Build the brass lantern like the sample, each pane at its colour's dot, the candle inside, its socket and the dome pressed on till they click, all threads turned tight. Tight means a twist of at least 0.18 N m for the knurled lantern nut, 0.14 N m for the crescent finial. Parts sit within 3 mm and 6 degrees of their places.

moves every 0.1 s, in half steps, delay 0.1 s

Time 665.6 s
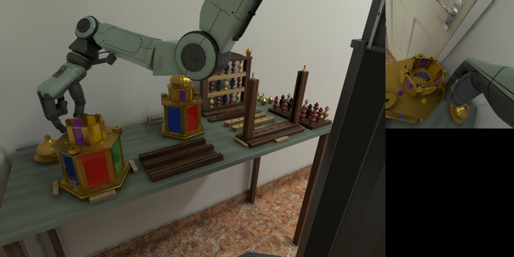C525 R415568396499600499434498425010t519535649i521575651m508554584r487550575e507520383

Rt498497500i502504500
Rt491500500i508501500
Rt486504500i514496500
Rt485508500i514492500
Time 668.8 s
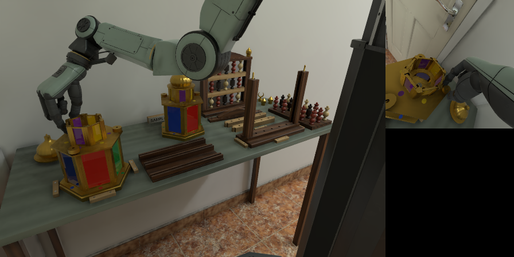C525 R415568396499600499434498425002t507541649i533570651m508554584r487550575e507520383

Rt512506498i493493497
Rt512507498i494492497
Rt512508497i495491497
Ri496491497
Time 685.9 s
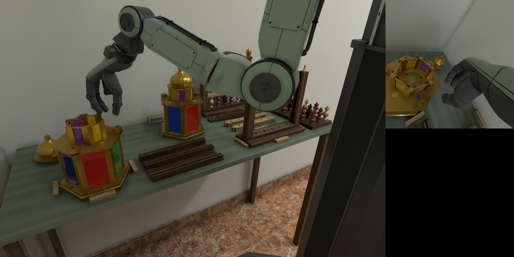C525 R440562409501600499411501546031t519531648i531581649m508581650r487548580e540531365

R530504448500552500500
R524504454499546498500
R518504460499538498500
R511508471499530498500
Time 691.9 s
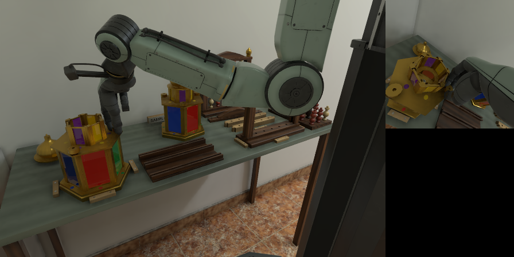C525 R447568395501600499455501589013t516540648i530568649m508575650r487552567e548531361

R500498504500510500500
R500498504500510500500t511537484i497485494m499481491
R502498503500510500500
R502498503500510500500
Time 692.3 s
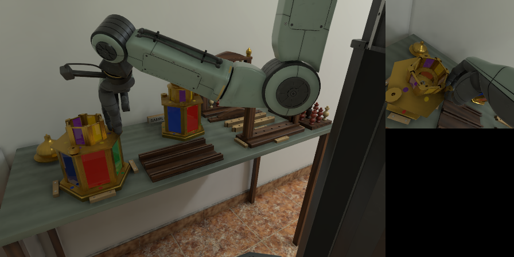C525 R447568395500600499461501592013t515540648i530568649m507575650r487552567e546531361

R502498503500510500500
R502498503500510500500t513537484
R502498503500510500500
R502498503500510500500
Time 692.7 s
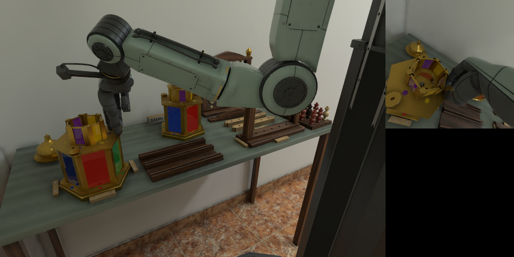C525 R447568395500600499466501594013t515540648i530568649m507575650r487552567e545531361

R502498503500510500500
R502498503500510500500
R502498503502510499500
R502498503501512497500
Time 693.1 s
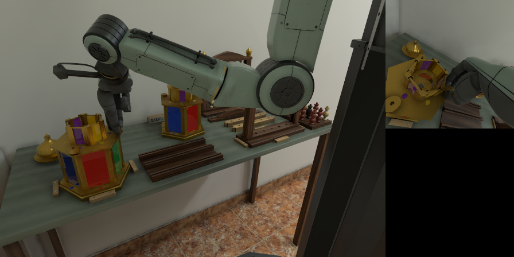C525 R447568395500600498472501596013t516540648i531568649m507575650r487552567e543531361

R502498503499512498500
R503498505500510500500
R503498505500510500500
R502498503500510500500t513538483
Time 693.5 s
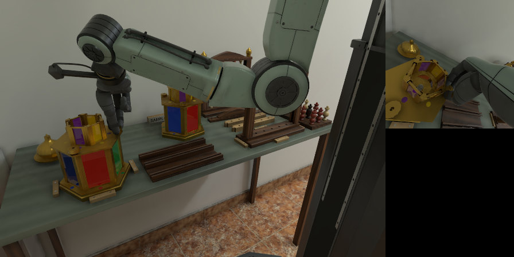C525 R447568395500600499478501598013t516539648i530568649m507575650r487552567e541531361

R502498503500512500500
R503498505500512500500
R504498502500510500500t503533485m500480490
R504498502500510500500
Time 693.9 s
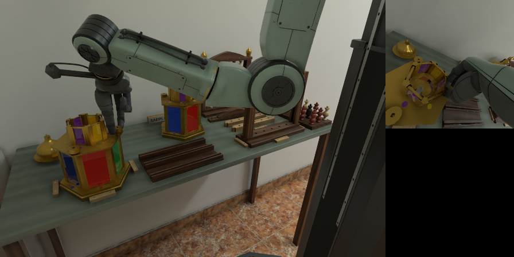C525 R447569395500600498485502599008t525543648i530566648m506575650r487552567e539531361

R504498502500510500500t501532486
R503498501500510500500
R503498501500510500500
R504498502500510500500t501533485i498489495m501480490
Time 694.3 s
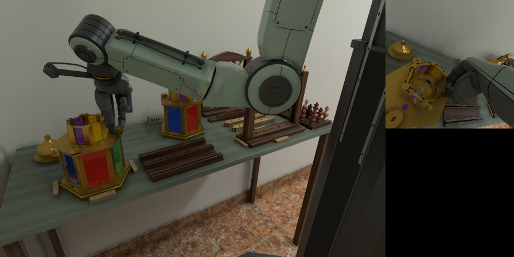C525 R447568395500600499491501600008t524543648i530565648m506575650r487552567e538531361

R504498502499510498500
hold
Rt500533486
hold
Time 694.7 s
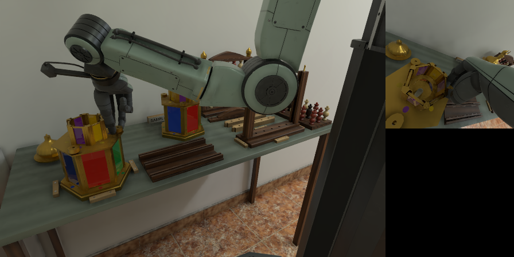C525 R447568395500600498496502600009t523542648i530565648m508575650r487552567e536531361

hold
hold
Rt500533485i498491496
hold
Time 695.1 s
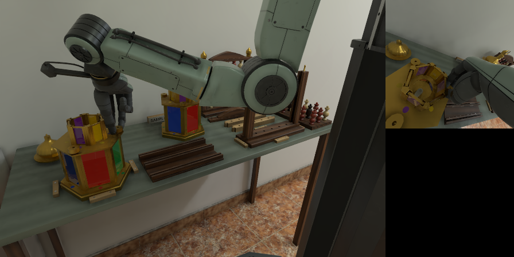C525 R447568395500600498496502600009t523542648i530565648m508575650r487552567e536531361

hold
Rt499533485m499479489
hold
R502498503502502499500
hold
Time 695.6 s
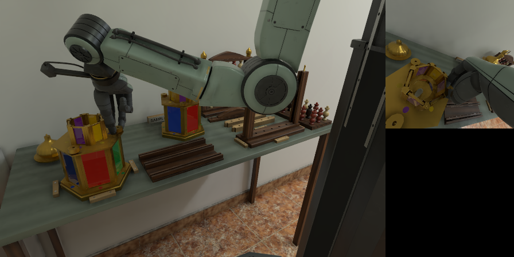C525 R447568395500600498496502600009t522542648i530565648m507575650r487552567e536531361

R501500502500500500500t498533485i499492497
hold
hold
hold
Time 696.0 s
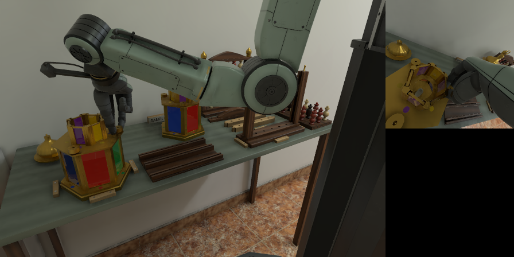C525 R447568395500600498496502600008t522542648i530564648m507576650r487552567e536531361

hold
R500500500500500500500
Rt497533485i498494498m500477489
hold
hold
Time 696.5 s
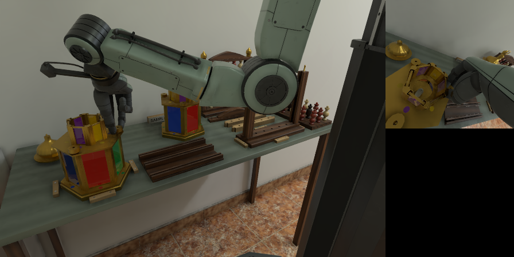C525 R447568395500600498495502600008t521543648i530563648m507576650r487552567e536531361

Rt497520493i499496499m499485494
Rt499504499i500499499m499497499
Rt500499500i500500499m499500500
Ri500501500
Rt500500499i500501500m500501499
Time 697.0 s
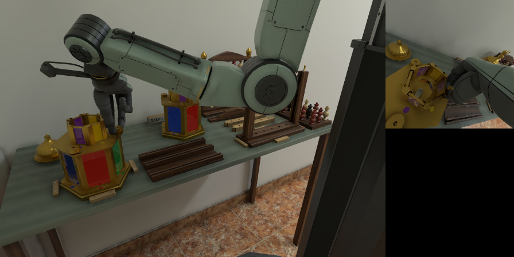C525 R447568395500600498496502600012t521540648i530564648m508578650r487552567e536531361

Rt500500499i500502500
Rt500497500i500505500m500504500
Rt499491500i501514501m500508500r500498505
Rt499489500i501517501r500499506
Rt499490501i500513502m501502500r500499506
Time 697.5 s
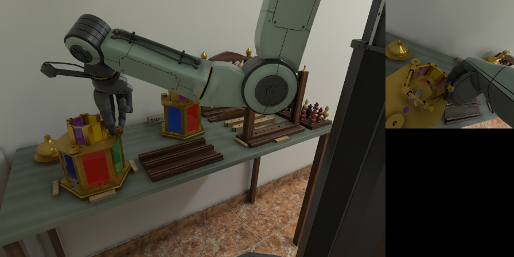C525 R447569395500600498496502600025t520535648i531574648m508584650r487551570e536531361

Rt499498501i500504501m501498500r500499506
Ri500499501m500497500r500498505
R501498502500498500500t500503500m500497500r500498505
R504494502500494500500i500498500m500497500
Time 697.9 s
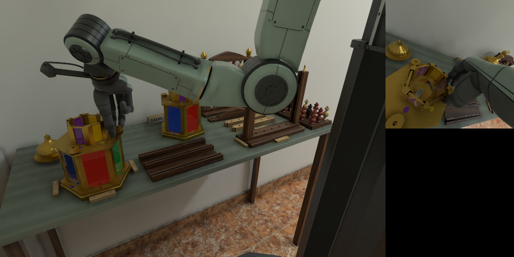C525 R447568395500600498496502600033t519530649i531582650m508583650r487549578e536531361

R504490502500488500500i500499500
R503486501500482500500
R502480499500478500500
R502474499502476499500
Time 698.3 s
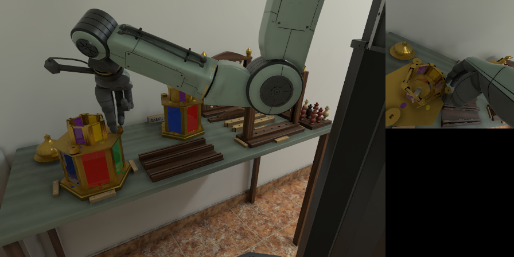C525 R448566395500600498485502599030t520531649i531580650m508581650r487548580e539531361

R503468498501474497500
R510460497499466498500
R514458492501456497500
R514458480501448497500
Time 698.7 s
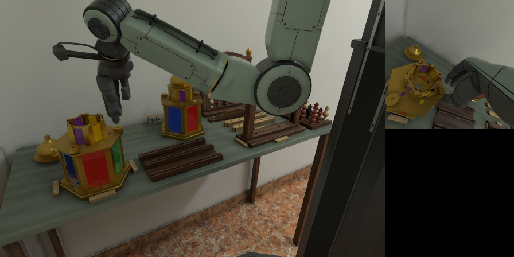C525 R449558395502600499461502592030t520531649i531580650m508581650r487548580e543531361

R508460470501446497500
R499466462502446496500
R484472456502446496500
R477480456501446497500
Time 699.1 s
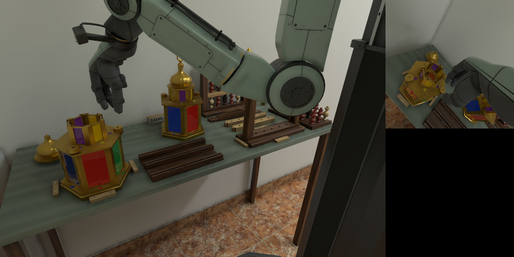C525 R450550388504600502427502569030t520531649i531580650m508581650r487548580e548531361

R471486457501446497500
R466490457501446497500
R464496458502446499500
R464506461502446499500
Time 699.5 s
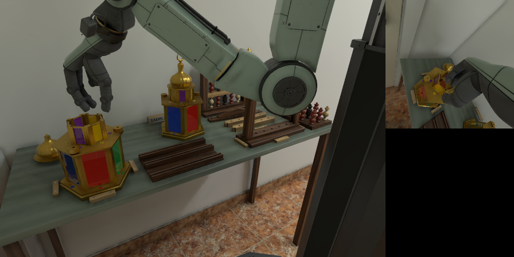C525 R443547378505600506406503533030t520531649i531580650m508581650r487548580e545531361

R463514464502446499500
R464524465502446499500
R469532470502446499500
R475542477503446501500
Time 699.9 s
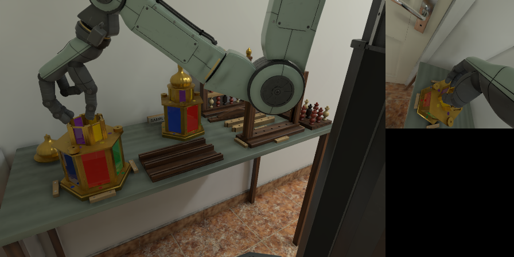C525 R435550370503599511400504492030t520531649i531580650m508581650r487548580e540531362

R482546485501448502500
R490546490501452502500
R495542496501460502500
R497532499500470500500
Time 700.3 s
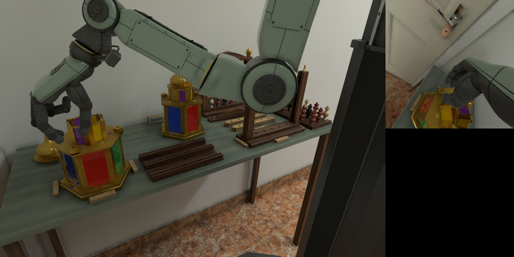C525 R432560367497599513411504455030t520531649i531580650m508581650r487548580e537531363

R499520498500480500500
R500510500500490500500
hold
hold
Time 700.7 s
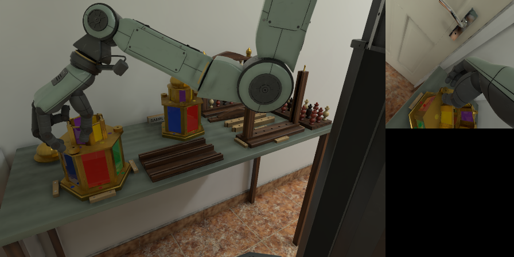C525 R431564367496599513418504443030t520531649i531580650m508581650r487548580e536531364

hold
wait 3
R498508501500502500500
R498514504
R499516503500498500500
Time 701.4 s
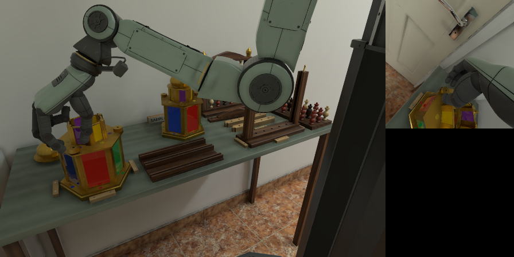C525 R431565367496599513417504444030t520531649i531580650m508581650r487548580e536531364

R500516500500494500500
R500514500500494500500
R500510500501496502500
R500508500
